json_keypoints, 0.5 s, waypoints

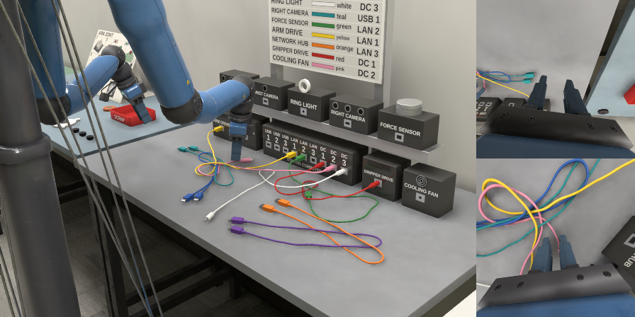R 519 16 32, 1 20 -98, 69 70 15, 18. L 391 328 116, 34 -8 -94, 23 97 0, 34. Base. Camera -462 -1209 654, 58 72 -38, 76 -64 -5
{"right": {"points": [517.8, -8.4, 149.4, 505.2, 2.7, 29.0, 531.8, 29.6, 34.8]}, "left": {"points": [350.7, 337.2, 228.4, 397.1, 354.5, 115.8, 384.9, 301.7, 115.7]}, "base": [0.0, 0.0, 0.000]}

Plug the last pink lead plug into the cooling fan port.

{"right": {"points": [506.7, 25.0, 178.7, 521.5, -15.0, 64.9, 548.4, 12.3, 65.2]}, "left": {"points": [350.4, 336.8, 228.7, 396.9, 354.2, 116.1, 384.6, 301.5, 115.9]}, "base": [0.0, -0.3, 0.000]}
